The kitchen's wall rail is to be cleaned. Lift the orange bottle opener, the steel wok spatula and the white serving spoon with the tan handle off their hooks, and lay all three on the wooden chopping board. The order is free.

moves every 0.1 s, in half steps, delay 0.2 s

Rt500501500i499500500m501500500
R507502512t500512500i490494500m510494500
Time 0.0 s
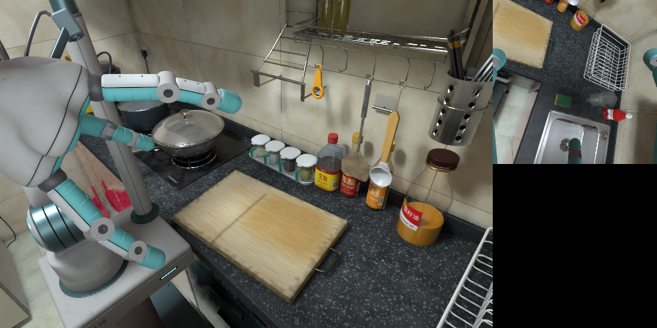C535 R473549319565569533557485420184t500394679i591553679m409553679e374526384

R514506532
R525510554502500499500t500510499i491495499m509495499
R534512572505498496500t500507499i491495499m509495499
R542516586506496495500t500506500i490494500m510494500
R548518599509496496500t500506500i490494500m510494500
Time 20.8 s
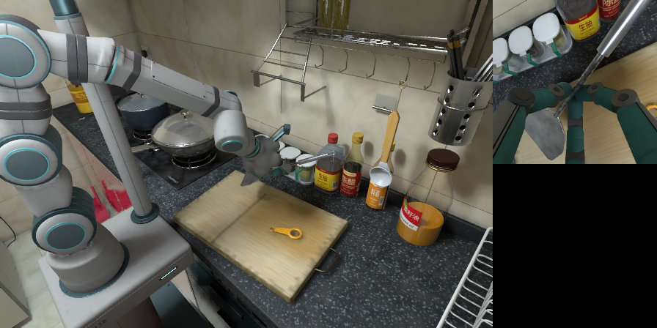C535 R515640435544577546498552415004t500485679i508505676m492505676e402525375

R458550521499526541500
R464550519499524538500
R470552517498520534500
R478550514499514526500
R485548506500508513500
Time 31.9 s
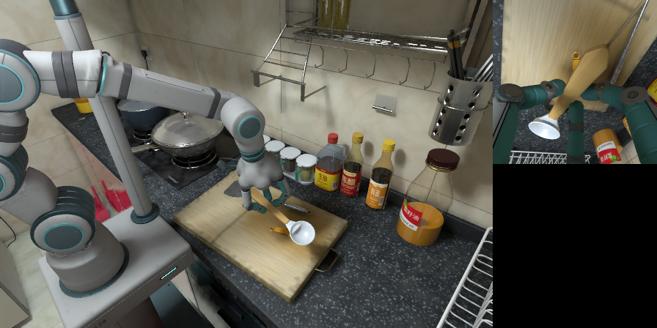C535 R505643401517598510576480562020t500475679i514511675m486510675e396533371

R454556505466474498500
R460560503472478499500
R470556503482486499500
R481550502492492499500
R492532499
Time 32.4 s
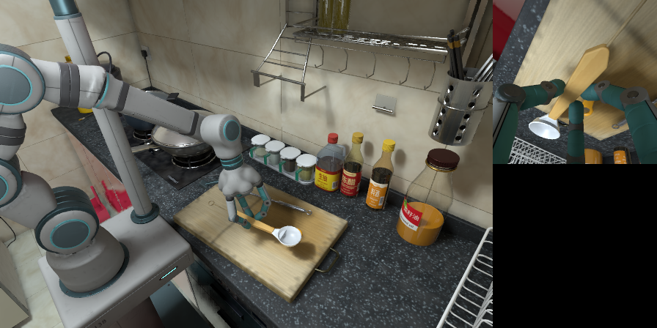C535 R490659401520596481556504582020t500475679i514511675m486510675e394535372

R497512500
hold
hold
R500512500
R500526500
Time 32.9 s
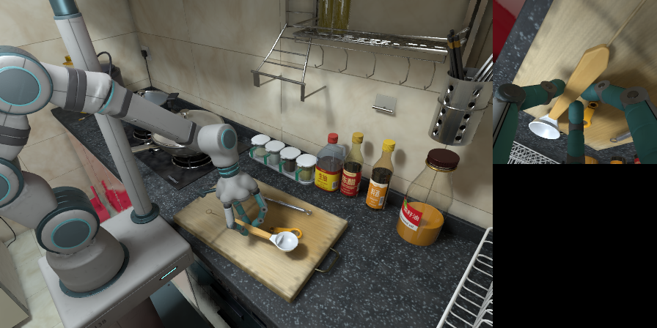C535 R489665401521596480554506584020t500475679i514511675m486510675e396536374

R500534500
R500534500
R500528500
R500520500t500516492i499495499m500495499
Rt500506498i501497500m499497500
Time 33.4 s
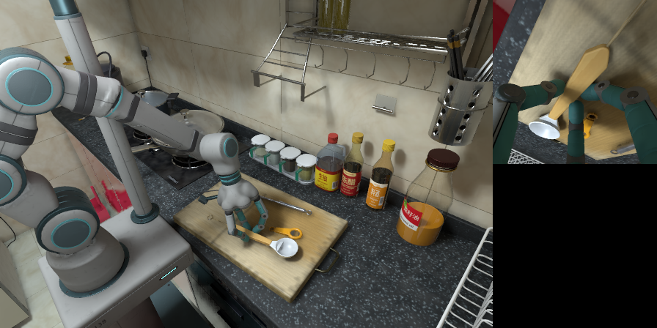C535 R489672402521596480555506584020t500475679i514511675m486510675e399538377

R500500500t500499500i501500500m499500500
R500498500t500496500i504501500m497501500
Rt500495499i505502500m495502500
R500498500t500490499i515506502m485506502
Ri517506503m486506503
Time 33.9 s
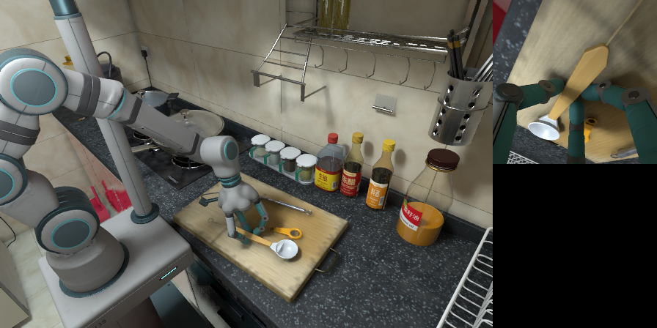C535 R489674402521596480555506584025t500472679i515512675m485512675e400538377

R500498500t500495500i518506504m489504503
Ri516506505m495502502
Rt500501500i515506505
Ri515506505
Ri515507506m499500501
